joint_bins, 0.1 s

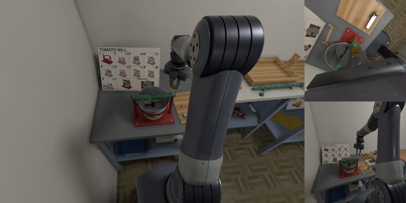R joints 11 30 83 0 67 -146, 506 -86 259, 0 0 -100, -71 -71 0, 25. Torso joints 577. Base. Head -12 51. Camera 16 137 777, 62 -13 -78, -21 -98 0

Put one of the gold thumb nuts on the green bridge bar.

128 129 129 128 126 128 1 128 128 128 128 128 128
